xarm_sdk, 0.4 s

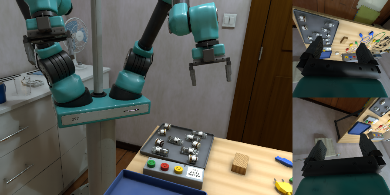R 481 -264 1138, 48 4 -87, 18 97 14, 94. L 638 181 1074, 29 6 -95, 61 76 23, 94. Camera 1161 -317 1253, -84 43 -34, 45 89 4
right.set_servo_cartesian([481.3, -263.9, 1137.6, 170.8, 27.6, 165.0])
right.set_gripper_position(850)
left.set_servo_cartesian([637.6, 181.4, 1073.9, 166.3, 10.8, 138.5])
left.set_gripper_position(850)

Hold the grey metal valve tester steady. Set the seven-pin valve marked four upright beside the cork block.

left.set_servo_cartesian([646.4, 150.4, 1050.1, 162.3, -0.3, 108.8])
